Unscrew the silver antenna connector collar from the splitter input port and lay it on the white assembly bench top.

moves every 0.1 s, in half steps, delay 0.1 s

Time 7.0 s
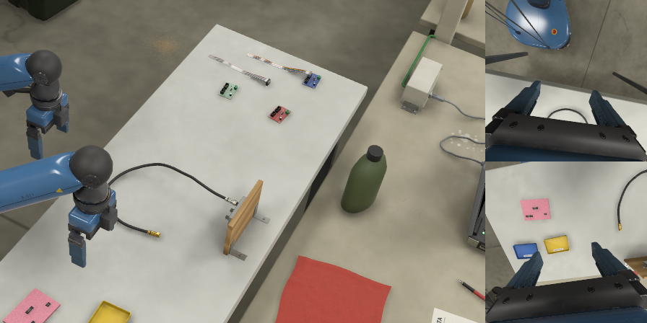C547 R466826491500600500542500591094e390793486 L431847576500600500542500591094e353806582

hold
B502504500
B507513500
B514524500
B520535500
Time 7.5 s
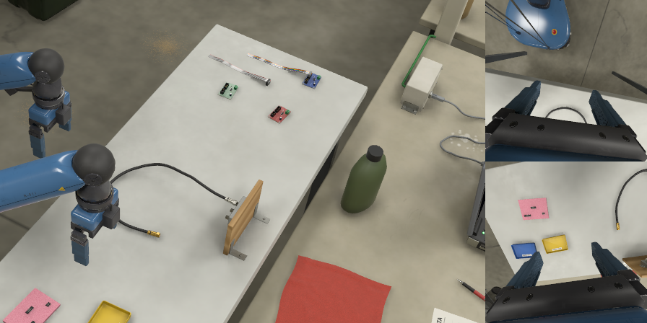C547 R468826492501600500542499591094e392793487 L433846578501600500542499591094e355806583

B525544500
B528549500
B529551500
B528550500
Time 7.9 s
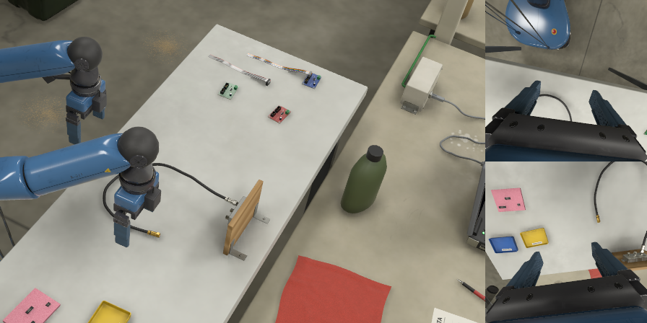C547 R489826507500600500542500591094e410793499 L453847592500600500542500591094e372806595

B525544500
B520536500
B514526499
B508515500
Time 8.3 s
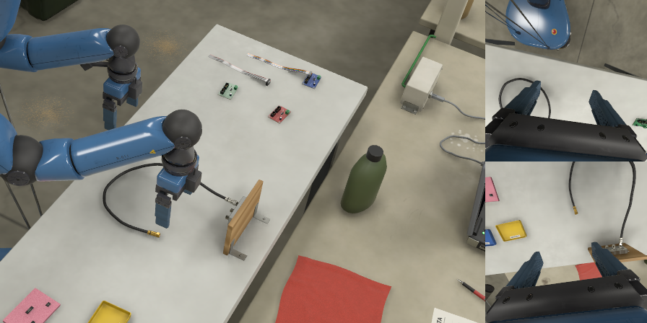C547 R506826519500600500542500591094e428793513 L471847605500600500542500591094e391806609

hold
hold
hold
hold
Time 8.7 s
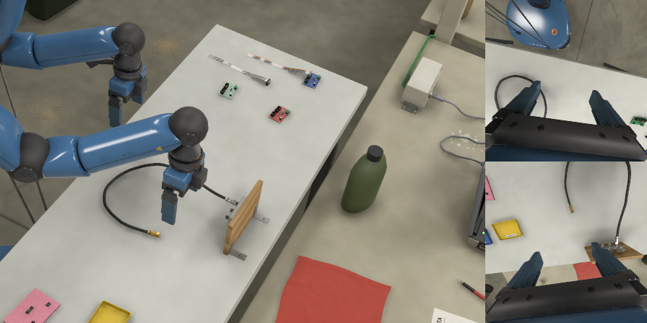C547 R507826520500600500542500591094e432793515 L472847606500600500542500591094e394806611

hold
hold
R505500491500502500500 L518502487505502494476
R502500474500506500500 L533500468513506484500
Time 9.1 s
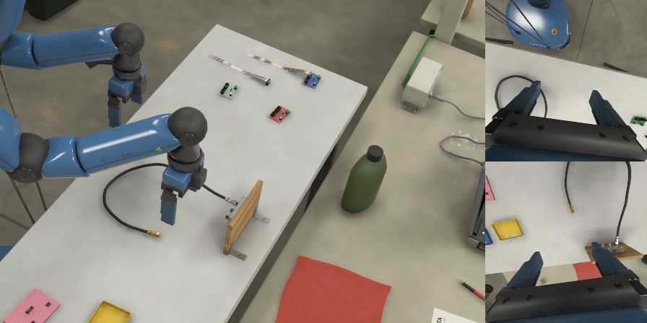C547 R507826520500600500542500591094e432793515 L472847606500600500542500591094e394806611

R501498460501508498500 L547498454518508478500
R500498453499510497500 L556500446520508474500
R503500452499510497500 L562502442521510473500
R505502453501510498500 L565502441522510471500
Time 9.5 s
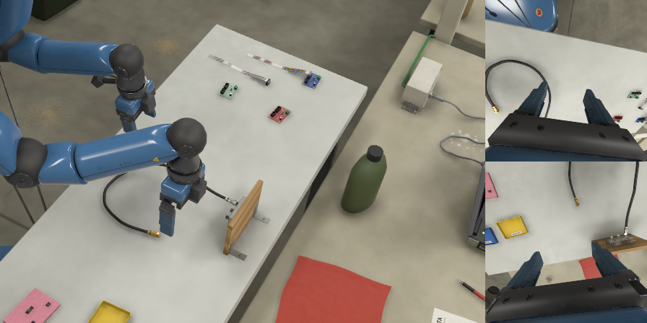C547 R508826511501600500549499587094e432793512 L484847595519597515546478586070e401808618

R504500454501510498500 L566502442522510471500
R502500454498510499500 L565504441521510473500
R498498452498510499500 L563504440521510473500
R497498453499510497500 L564504439522510471500
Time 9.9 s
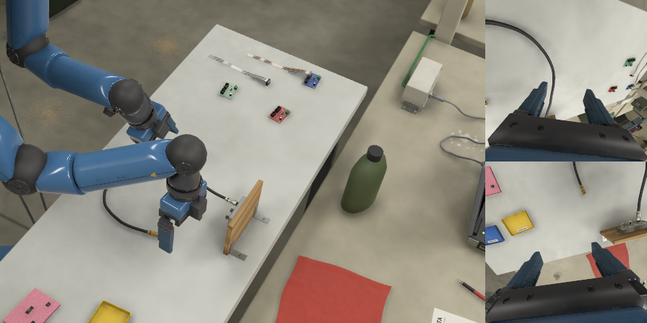C547 R509826501502600500555499583094e432793508 L499848582540587529545454577070e414810617

R497500453499510497500 L565506437522512471500
R496500452499510497500 L565510437521512473500
R496500452499510497500 L565514437521510473500
R495500454500510500500 L566516435521510473500
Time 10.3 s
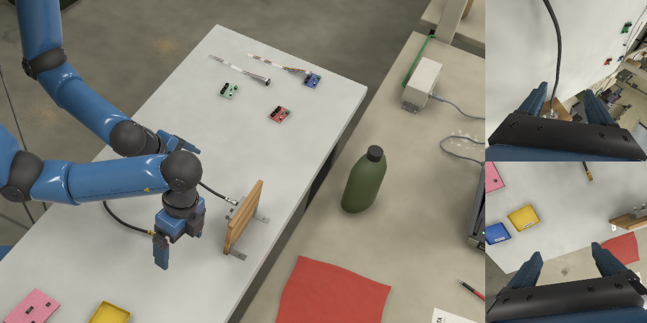C547 R508826490504600499562498579094e431793503 L513850568560570539538432563070e425811607

R495500454500510500500 L568522434521510473500
R494498456499510497500 L566528435521510473500
R494498465499508497500 L551526446516508479500
R494500477498506499500 L535520464509506487500
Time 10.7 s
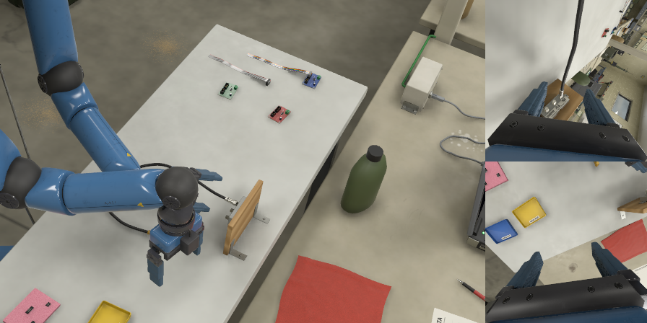C547 R507826480505600499567497574094e430793499 L528855553576548544526416548070e436808592

R497500489 L517510484504504493500
L504504497501502498500
hold
hold
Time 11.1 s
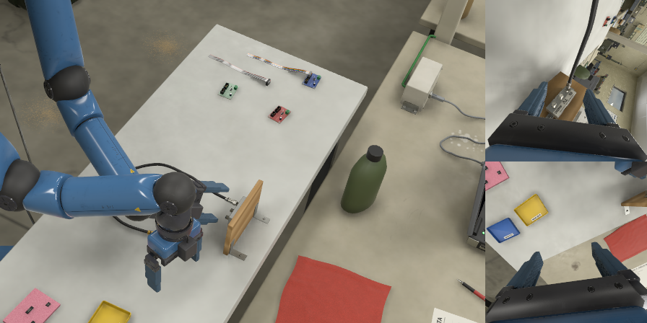C547 R507826478506600498569498573094e430793498 L532857550579543544523413544070e441806585

hold
hold
R499500497
R499498497
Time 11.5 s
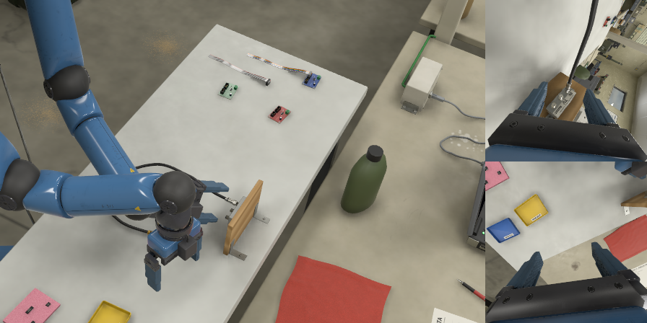C547 R507826478506600498569498573094e430793498 L531858550579544543523414545070e441806585

L499498502
hold
hold
hold
L511504506500500500460
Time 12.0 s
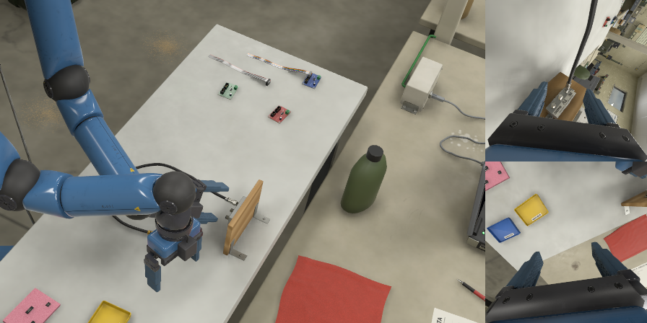C547 R506826478506600498569498573094e430793498 L531857550579544543523414545070e441806585

L520506513500498500460
L524506515500498500460
L523506512
L521508511500500500461
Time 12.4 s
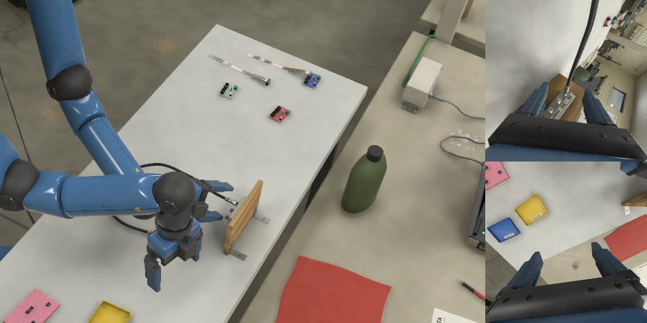C547 R506826478506600498569498573094e430793498 L535858552578544544523414545059e442805585

L520510513
L515508510
L511504506
L505502503
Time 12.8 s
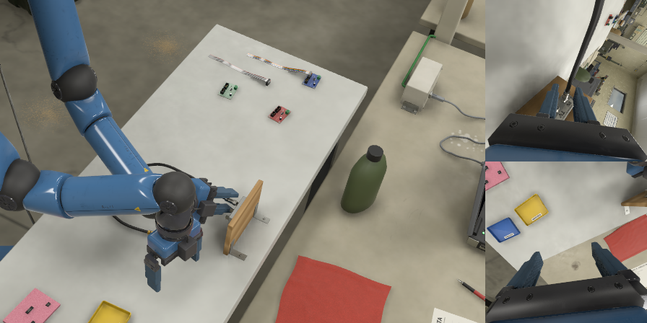C547 R506826478506600498569498573094e430793498 L539861555578544544523414545029e445804584

hold
hold
L500500500500500500488
hold
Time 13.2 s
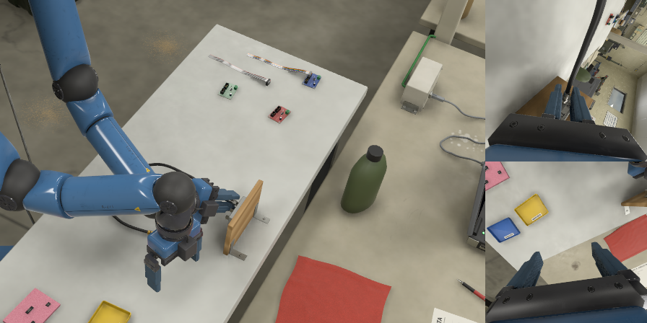C547 R506826478506600498569498573094e430793498 L540861555578544544523414545020e445804584

hold
R500500500
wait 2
L500502500479500509500
L498504499457500522500
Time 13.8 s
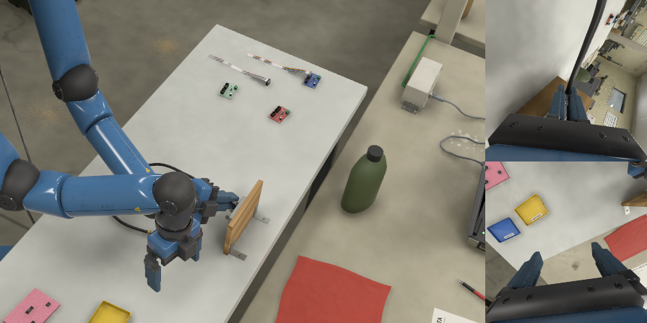C547 R506826478506600498569498573094e430793498 L540861555578545544524415546010e445804584

L498508499438500533500
L497508496426500538500
L496506495422500540500
L496506495422498540500
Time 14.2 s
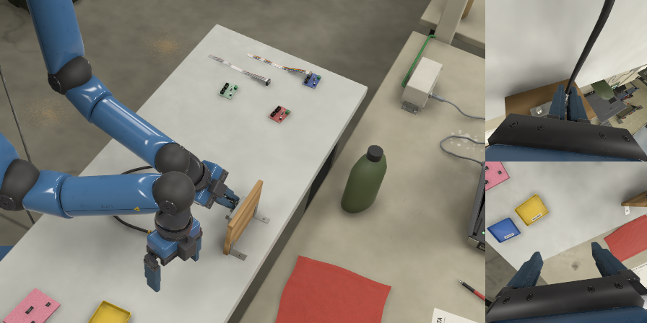C547 R506826478506600498569498573094e430793498 L540862554561578511541456580010e441808594

L497504494423498539500
L497502494425498540500
L497502494425498540500
L497500494425498540500
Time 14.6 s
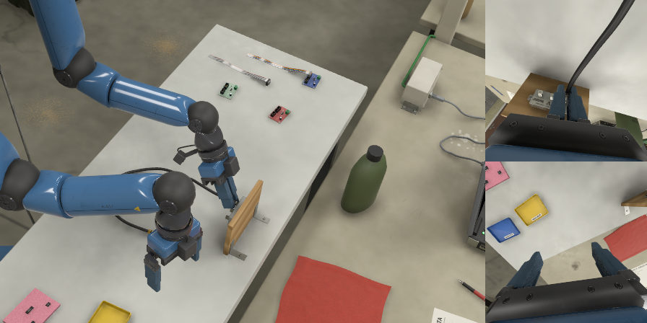C547 R506826478506600498569498573094e430793498 L539862552535585460545522587010e442808602

L497498494425498540500
L496496495424498541500
L497494496434498535500
L498496499453498525509
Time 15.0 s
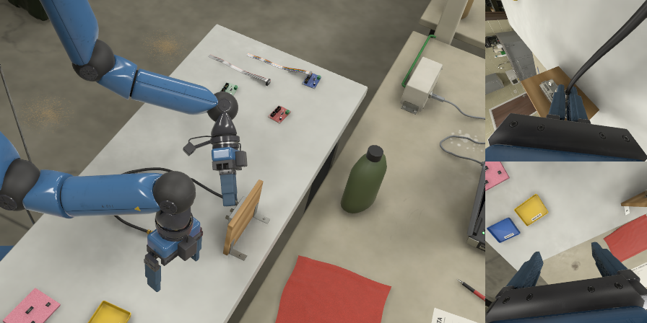C547 R507826478506600498569498573094e430793498 L538861551514555417529578556010e453806606

L500496500475498514500
hold
hold
hold
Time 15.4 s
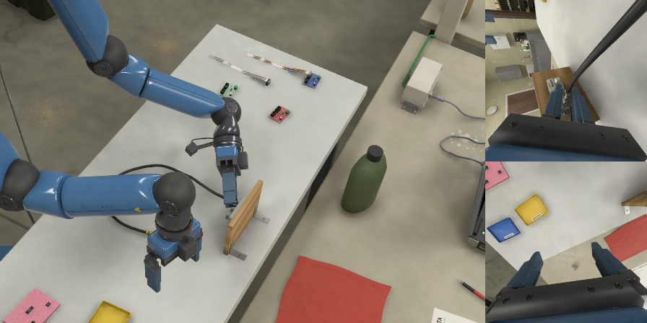C547 R506826477506600498569498573094e430793498 L538861551510541409522588542019e460803607

L497504501514500494500
L496506503536500483500
L495506504555500472500
L495506506570500465500
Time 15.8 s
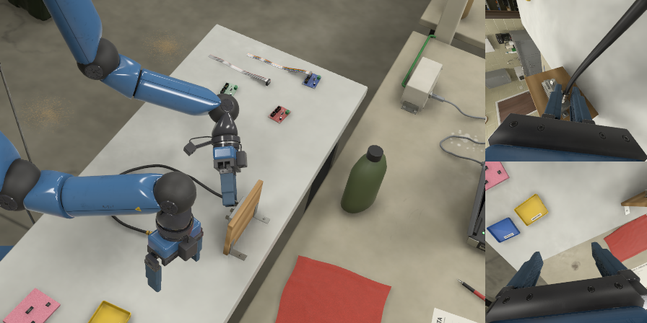C547 R507826478505600498569498573094e430793498 L538862551514556419529576558019e455805607

L496504507577500461500
L500502509578500460500
L503502511577500461500
L504502509577500461500
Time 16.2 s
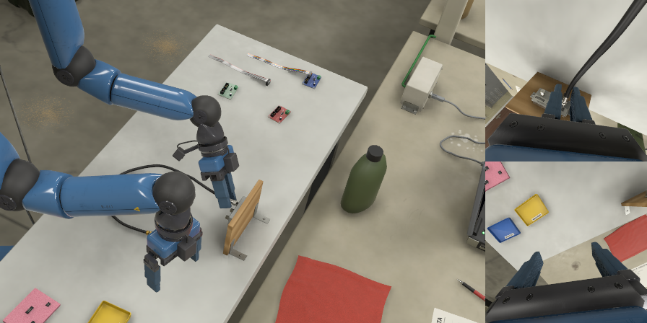C547 R506826477506600498569498573094e430793498 L537862553536585461544521587019e442809603

L507500508575500460500
L507498508575500460500
L508496506578500460500
L509496505580500459500
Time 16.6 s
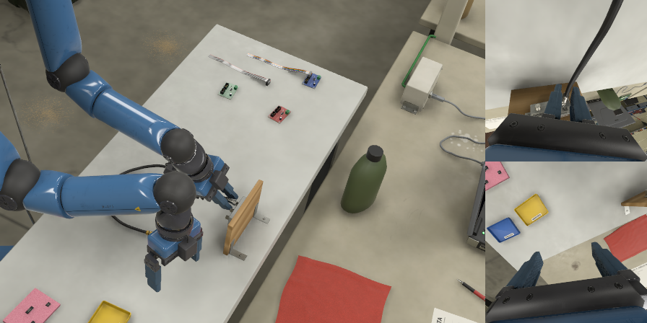C547 R507826478506600498569498573094e430793498 L539862555561578510541457581019e439809598

L508494502571500463500
L506492501555500472500
L504494502534500482489
L502498501515500492500
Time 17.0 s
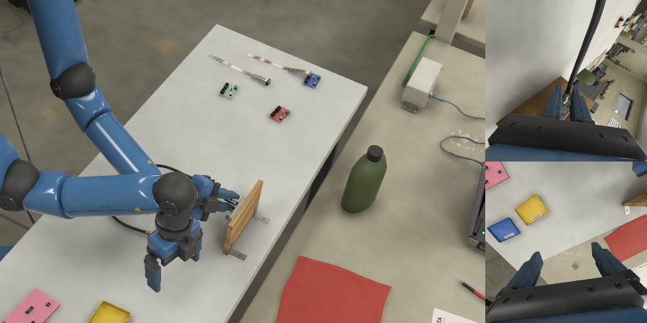C547 R506826477506600498569498573094e430793498 L540861555577548541526417550019e444806587

L499500502
hold
hold
hold
L497500501490500506500
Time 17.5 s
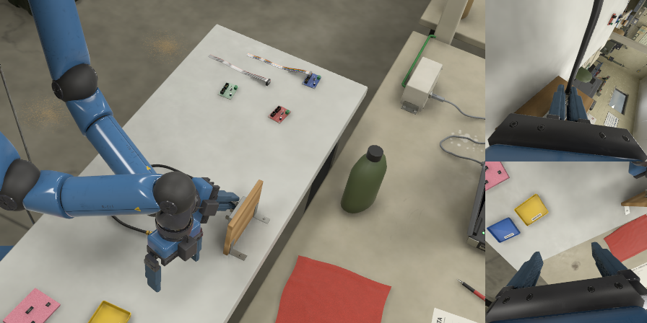C547 R507826478506600498569498573094e430793498 L540861555578545543524415546010e445805585

L497502501471500516500
L496506500450498526500
L496508498432498534500
L495508497425500540500
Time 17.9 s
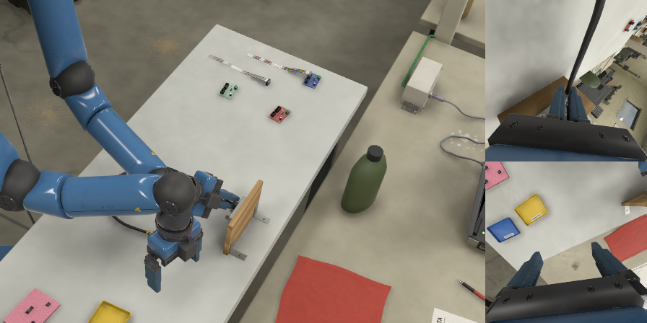C547 R507826477506600498569498573094e430793498 L540862554572562531533430564011e442807590

L496506495423500539500
L496504495425498540500
L494504495425498540500
L494502495425498540500
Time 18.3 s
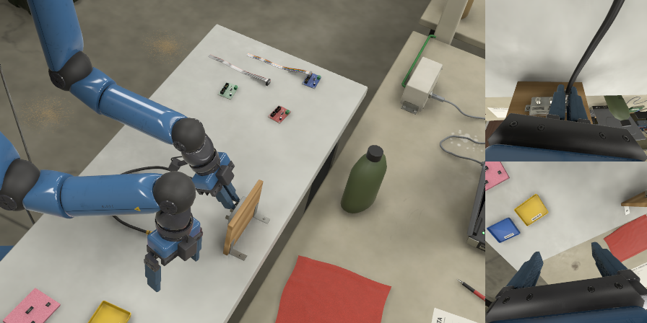C547 R506826478506600498569498573094e430793498 L539862553548586485546490588011e441808600

L494500495425498540500
L494500495425498540500
L494498495427498541500
L496496495429498540500
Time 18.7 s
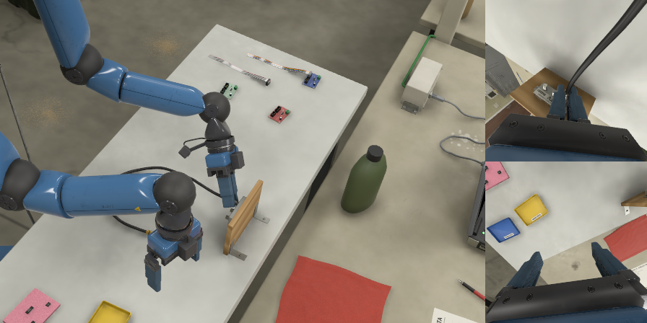C547 R507826478506600498569498573094e430793498 L538862551523573435539554575011e447807604

L496496498443498531500
L497496501459500522509
L499498502480500512500
L499498502
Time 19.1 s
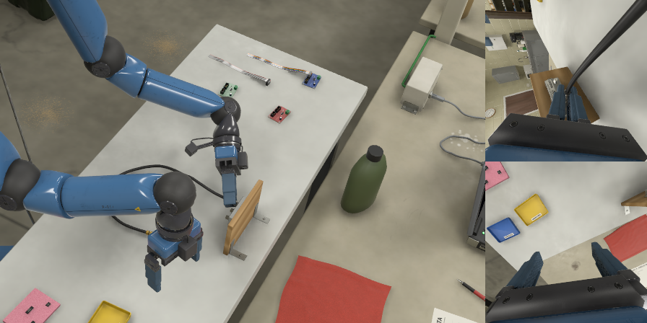C547 R507826478506600498569498573094e430793498 L538861551510540409522588542011e460803607

hold
hold
hold
L500502500504500497500
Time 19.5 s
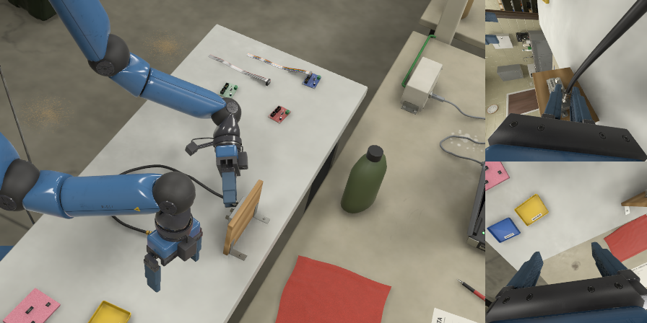C547 R506826478506600498569498573094e430793498 L538861551509539408521589540020e461802608

L497504501521500491500
L495506502542500481500
L494506503560500468500
L496504507572500461500
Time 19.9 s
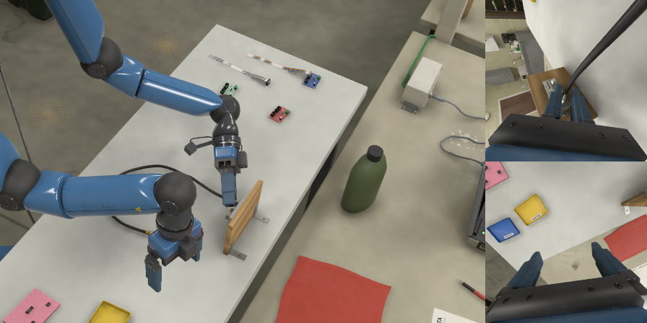C547 R507826478505600498569498573094e430793498 L538862551513553416527580554020e455805607

L497502510578500460500
L500502509580500459500
L504504509580500460500
L507502508577500461500
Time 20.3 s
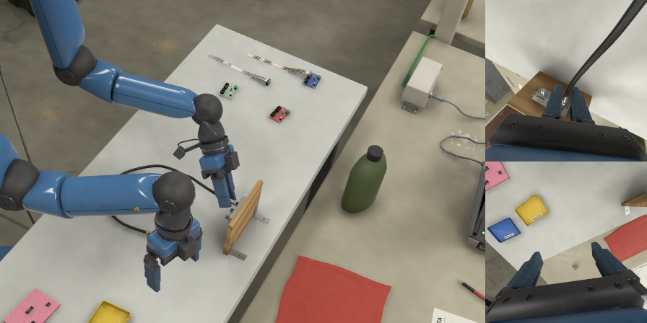C547 R506826478506600498569498573094e430793498 L537862553534584457544526586020e442809603

L507500508575500460500
L505498507577500461500
L506496505578500460500
L509494505578500460500
